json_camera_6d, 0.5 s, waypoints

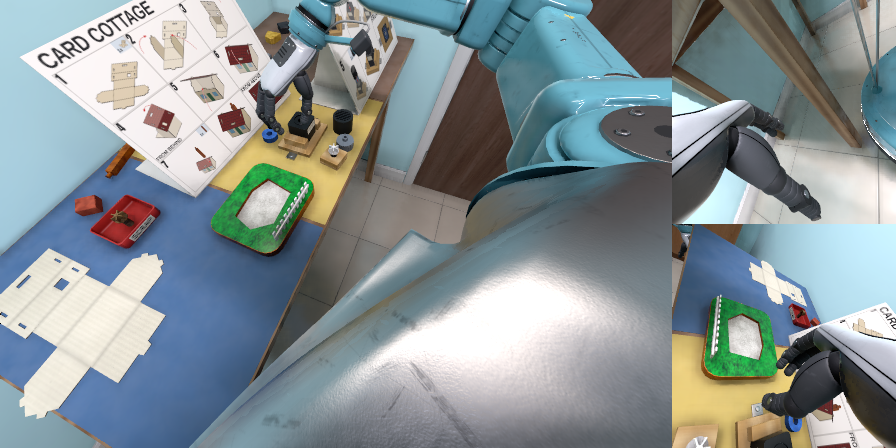R -89 -203 472, 0 46 89, -89 41 -21, 38, tips 16 20 124, 21 73 125, 4 74 126. L -247 611 501, 0 47 88, 41 81 -43, 96, tips 15 12 123, 21 -106 124, 4 -106 125. Base. Camera 1235, 0 -47 -89
{"right": {"position": [-0.089, -0.203, 0.472], "rotation": [0.463, 0.786, -0.409, -0.886, 0.411, -0.214], "gripper": 0.038, "thumb": [0.016, 0.020, 0.124], "index": [0.021, 0.073, 0.125], "middle": [0.004, 0.074, 0.126]}, "left": {"position": [-0.247, 0.611, 0.501], "rotation": [0.913, -0.359, 0.191, 0.407, 0.807, -0.428], "gripper": 0.096, "thumb": [0.015, 0.012, 0.123], "index": [0.021, -0.106, 0.124], "middle": [0.004, -0.106, 0.125]}, "base": [0.000, 0.000, 0.000]}

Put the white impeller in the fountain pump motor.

{"right": {"position": [-0.005, -0.193, 0.516], "rotation": [-0.091, 0.883, -0.461, -0.996, -0.081, 0.042], "gripper": 0.038, "thumb": [0.016, 0.021, 0.124], "index": [0.021, 0.073, 0.125], "middle": [0.005, 0.074, 0.126]}, "left": {"position": [-0.247, 0.611, 0.501], "rotation": [0.913, -0.359, 0.191, 0.407, 0.807, -0.428], "gripper": 0.096, "thumb": [0.015, 0.012, 0.123], "index": [0.021, -0.106, 0.124], "middle": [0.004, -0.106, 0.125]}, "base": [0.000, 0.000, 0.000]}
